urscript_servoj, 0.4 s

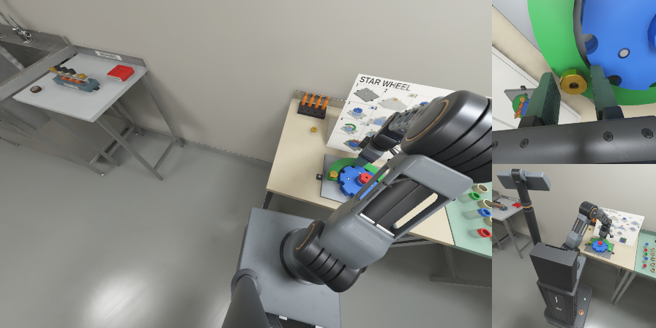R joints 28 26 108 0 46 94, 448 -202 64, 0 0 -100, -85 53 0, 37. Torso joints 478. Base. Head 12 60. Camera 5 180 638, 49 10 -87, 21 -98 0
servoj([0.4819, 0.4479, 1.8829, 0.0045, 0.8098, 1.6488])
rq_move(154)
set_torso([0.478])
set_base([0.000, 0.000, 0.0000])
set_head([0.2100, 1.0488])

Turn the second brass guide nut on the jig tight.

servoj([0.4815, 0.4488, 1.8809, 0.0033, 0.8134, 0.7220])
set_base([0.000, 0.000, -0.0002])
